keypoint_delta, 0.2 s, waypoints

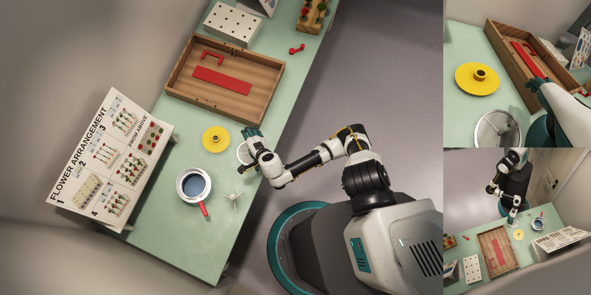R -19 1346 393, -16 98 6, -29 -11 95, 96, tips 15 -36 107, 21 130 107, 4 131 108, -13 131 104, -31 125 83. Base. Camera 1436, -10 95 29, 99 10 0

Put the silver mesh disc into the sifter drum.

R516511509510503510517498512t500500501i500501500m500501500r500500500l500500500 B500500500
